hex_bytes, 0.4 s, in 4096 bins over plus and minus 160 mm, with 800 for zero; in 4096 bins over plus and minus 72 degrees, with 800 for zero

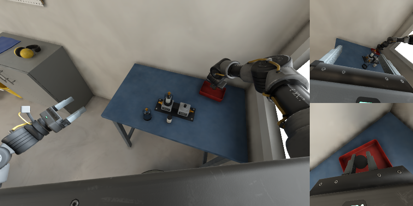R 426 679 608, 43 79 44, 71 0 -70, 29. L -340 472 308, 63 7 77, 76 -24 -60, 110. Camera 755, 0 83 56, 100 0 0

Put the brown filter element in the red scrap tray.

7127FF935800800800FEF800800800800800800000
